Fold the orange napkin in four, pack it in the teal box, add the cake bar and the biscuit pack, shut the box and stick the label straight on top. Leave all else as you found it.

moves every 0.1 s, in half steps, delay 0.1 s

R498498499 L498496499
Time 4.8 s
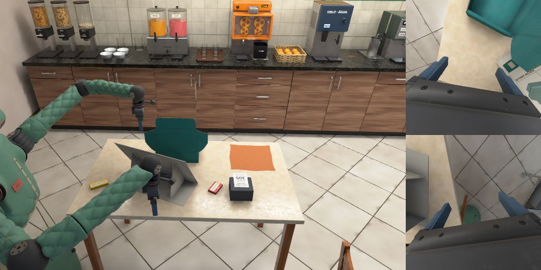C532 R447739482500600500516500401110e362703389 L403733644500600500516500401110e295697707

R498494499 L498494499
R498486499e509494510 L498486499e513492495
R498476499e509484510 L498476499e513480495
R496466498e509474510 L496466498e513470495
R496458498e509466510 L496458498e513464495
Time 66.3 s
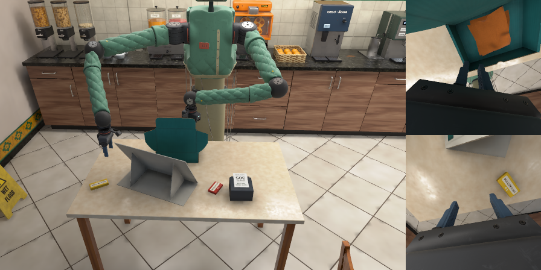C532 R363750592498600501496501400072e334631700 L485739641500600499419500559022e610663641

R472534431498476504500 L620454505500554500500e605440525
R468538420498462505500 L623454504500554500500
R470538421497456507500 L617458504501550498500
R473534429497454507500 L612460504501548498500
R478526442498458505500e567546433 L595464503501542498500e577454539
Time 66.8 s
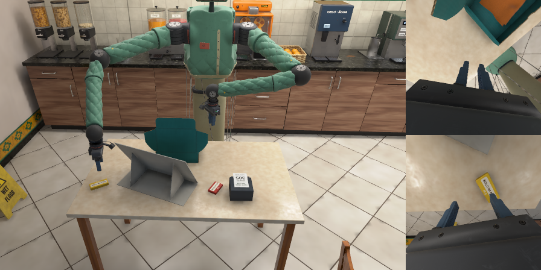C532 R354760572496600499522500402072e346641684 L516728642500600499457500590022e640647650

R481522454498466505500 L579470505501536498500e561462534
R486512467498476505500 L555476505500526500500e541472525
R493506482498484504500 L536484503500516500500
R495502491499492502500 L521490503
L507496503501502498500
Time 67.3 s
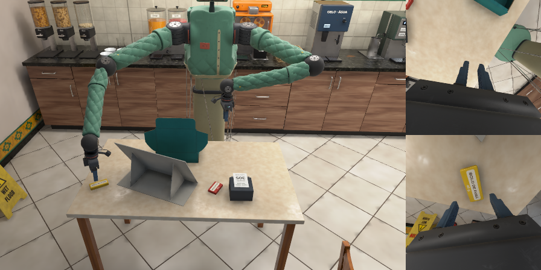C532 R350766561493600496548500412072e356647674 L534721642500600500485500599022e657638659

L504498502
L502498501500500500500
hold
hold
hold
R502492505
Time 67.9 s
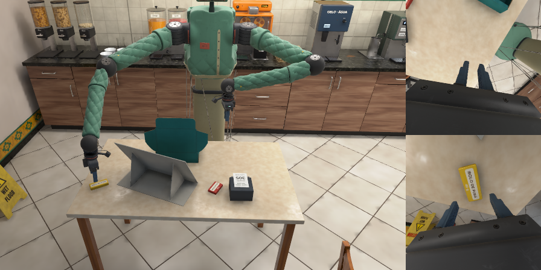C532 R349767560492600496549500413072e357647674 L535721642500600500485500599022e657637659

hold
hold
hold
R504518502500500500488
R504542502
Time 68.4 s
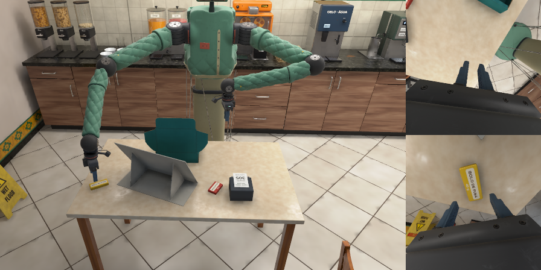C532 R349766560492600496549500413072e356647674 L535721642500600500485500599022e657637659

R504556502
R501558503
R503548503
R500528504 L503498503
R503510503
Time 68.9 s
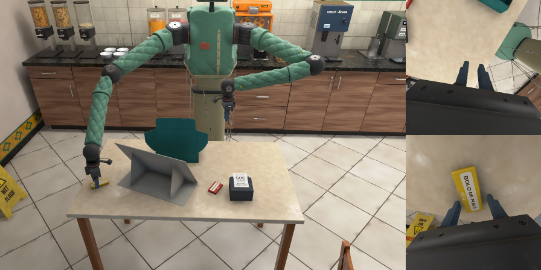C532 R349782560493600496549500413060e363659671 L535721642500600500485500599022e657637659

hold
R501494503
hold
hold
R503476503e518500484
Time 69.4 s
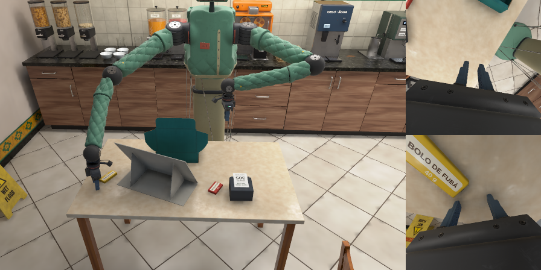C532 R349783560493600496549500413060e364659671 L535721642500600500485500599022e657637659

R503456503e508486488
R499450506498510499500e501484494
R501460513499524497500
R500468515500546496500
R503478517499564493500
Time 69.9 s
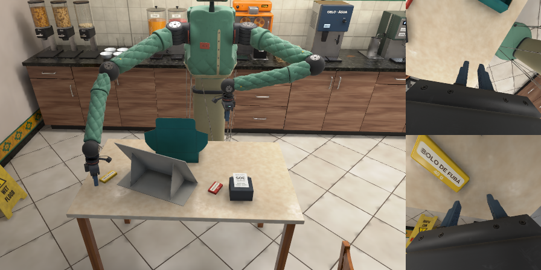C532 R349775561493600496541499409060e359652673 L535721642500600500485500599022e657637659

R500484520500574491500e509508491
R499488522501574492500
R503490517502564495500
R502496514502554495500
R501502513502538496500
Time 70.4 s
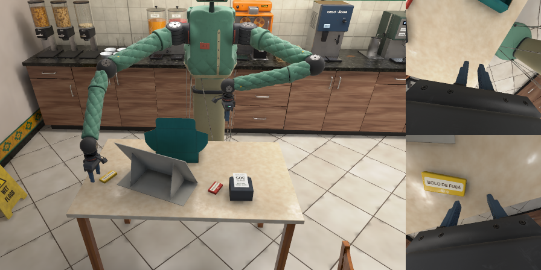C532 R349772565498600499481499402060e355650676 L535721642500600500485500599022e657638659

R499512513501522498500
R501528507500510500500
R502544505e547548468
R503542503e549546469
R502526501
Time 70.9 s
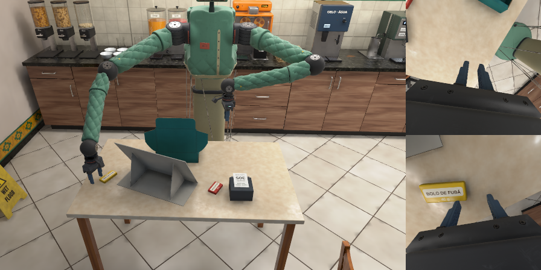C532 R349779567500600500461500408060e358655675 L535721642500600500485500599022e657638659

R503502503500500500500
hold
hold
hold
hold
R501480503499500502512
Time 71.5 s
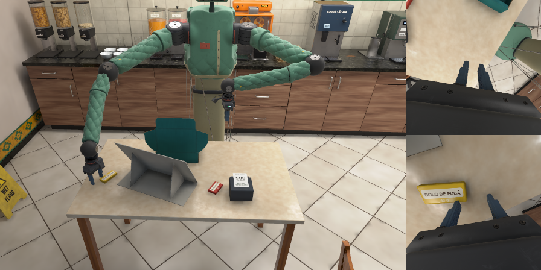C532 R349779567500600500461501408060e358655675 L535721642500600500485500599022e657638659

R502466505499502502500
R504464506500510500500
R509472509500522500500
R513480510500540500500
R514486513500554500500e512500488
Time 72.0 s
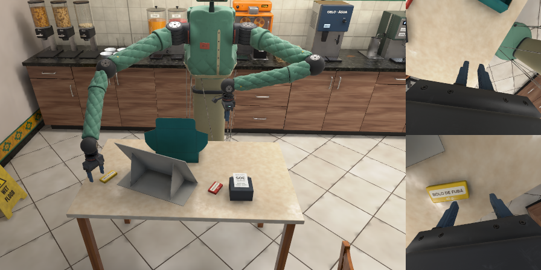C532 R350773568500600500451500413072e354651677 L535721642500600500485500599022e657638659

R516490514500562500500e513500486
R518492514500566500500e512502488
R519494517500566500500e510506487
R518492514499564502500
R517492516499566502500
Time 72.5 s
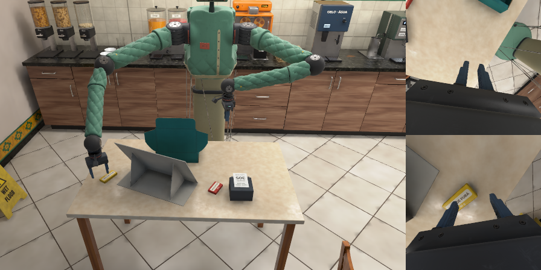C532 R354772571500600500411500454072e352647679 L535721642500600500485500599022e657638659

R517492516500566500500
R517492516500566500500e511504490
R519492515500566500500e513500486
R519494515500566500500e512502488
R516494514498562499500e509508489
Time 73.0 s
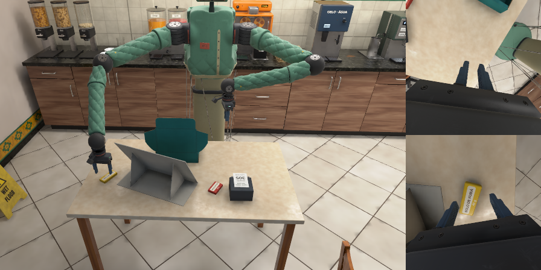C532 R358771575499600500401499514072e350644680 L535721642500600500485500599022e657638659

R513494515500552500500e511506490
R511492514500544500500
R509494509500532500500
R506496505500520500500
hold
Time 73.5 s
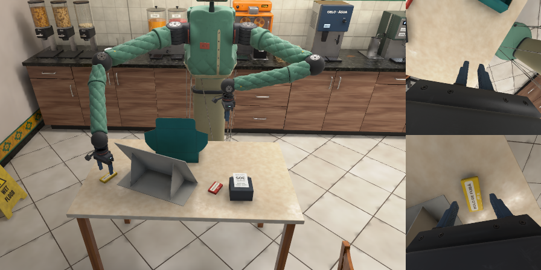C532 R361771577500600500415500553072e348642681 L535721642500600500485500599022e657638659

R503494503
hold
hold
R503512503500500500488
R503530503
R503542503
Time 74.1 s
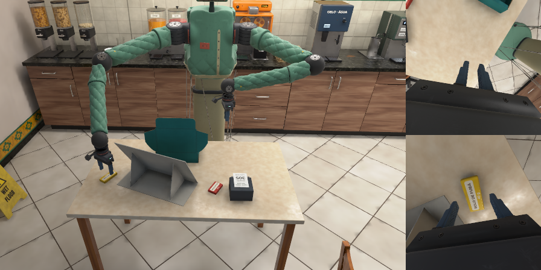C532 R361772577500600500416500554072e349643681 L535721642500600500485500599022e657637659

R501542503e535540472
R504534502e534532473
R502520501
R501506503
hold
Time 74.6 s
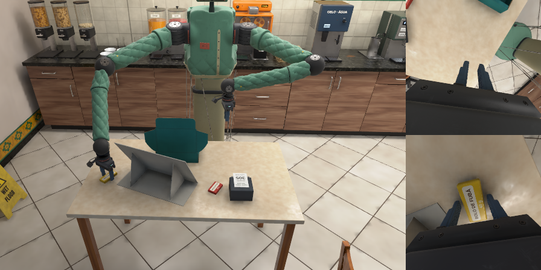C532 R361783577500600500416500554060e353649678 L535721642500600500485500599022e657638659

hold
hold
hold
hold
R502496501
R502498501
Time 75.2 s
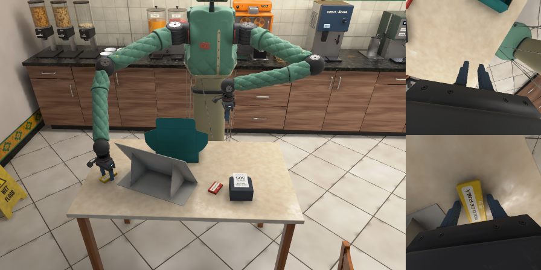C532 R361783577500600500416500554060e353649678 L535721642500600500485500599022e657638659

hold
hold
hold
R503494503499500502496
hold
hold
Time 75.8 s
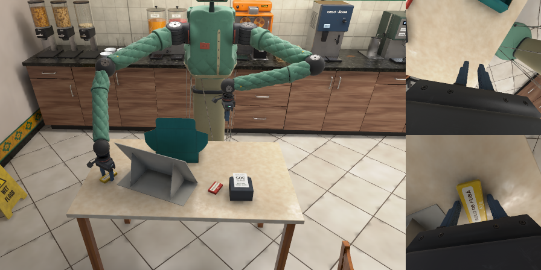C532 R361783577499600500416499554060e353649678 L535721642500600500485500599022e657638659

R502496501500500500496
hold
R501496503500500500496
R501494503
R501494503500500500496
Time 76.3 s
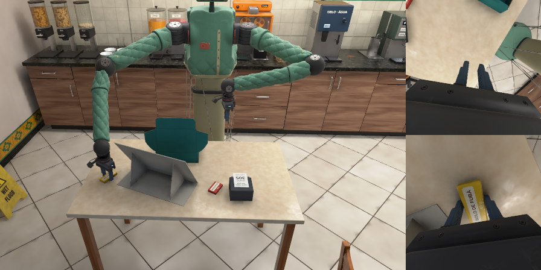C532 R361783577499600500416499554049e353649678 L535721642500600500485500599022e657638659

hold
R503496503500500500496
hold
hold
R501490503500500500506
